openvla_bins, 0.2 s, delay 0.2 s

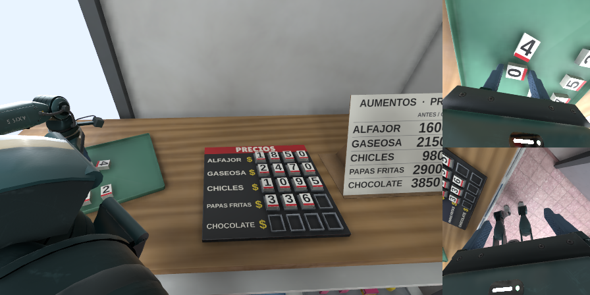R 335 104 235, 0 76 64, 76 42 -49, 110. L -429 58 679, 1 76 65, 39 60 -70, 52. Base. Head 40 40. Camera 505, 0 -77 -64

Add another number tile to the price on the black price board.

128 128 128 128 128 128 255 128 128 128 128 128 128 27 128 128 128 128 128
